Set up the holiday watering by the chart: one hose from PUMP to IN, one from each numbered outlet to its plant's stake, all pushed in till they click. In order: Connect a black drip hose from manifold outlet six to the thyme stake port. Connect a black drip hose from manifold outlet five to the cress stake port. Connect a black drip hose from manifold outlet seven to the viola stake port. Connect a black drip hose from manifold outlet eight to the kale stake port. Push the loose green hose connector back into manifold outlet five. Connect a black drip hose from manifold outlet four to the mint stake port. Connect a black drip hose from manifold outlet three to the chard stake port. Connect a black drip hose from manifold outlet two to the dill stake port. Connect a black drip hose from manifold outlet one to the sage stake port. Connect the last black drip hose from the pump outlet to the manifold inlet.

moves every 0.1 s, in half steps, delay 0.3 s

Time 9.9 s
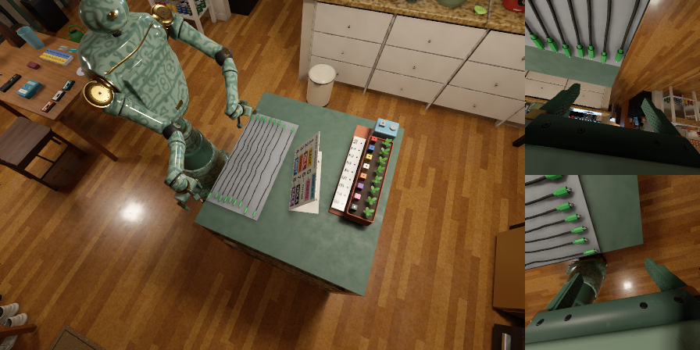C565 R394774346501600499462500408110e373731416 L458777484527571565408500539110e431716516

R540496508498492491500e482514486
R540496508498488494500e478516484
R535498507493482498500e475516483
R530498500486478501500e474516485
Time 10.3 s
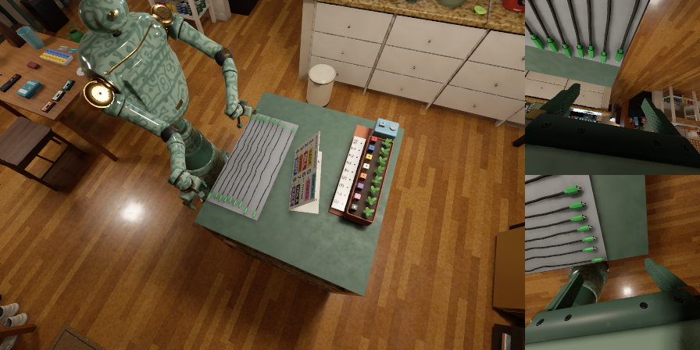C565 R402773347507600498466501406110e370734414 L458777484527571565408500539110e431716516

R526496491479472505500e474516485
R523494483470464510500e473518483
R522494479462458513500e467518485
R526494478456454515500e464518484
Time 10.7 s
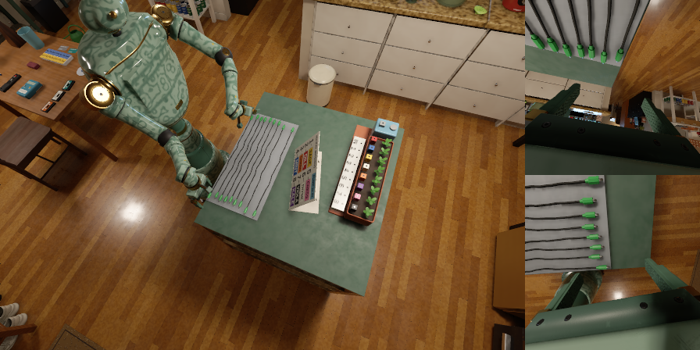C565 R409773347508599492479494402110e365737410 L458777484527571565408500539110e431716516

R532496486456450515500e461518484
R538502497457444516500e458520484
R543510511456440518500e457520485
R546520528457436516500e452518486
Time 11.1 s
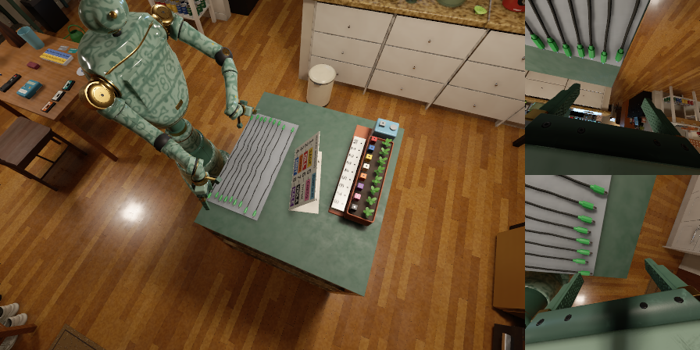C565 R414772343504594466512466407110e359740406 L458777484527571565408500539110e431716516

R546530543459432518500e447518482
R545528541451426518500e441514474
R545510521436420515500e437510465
R550480503427420509500e437504455
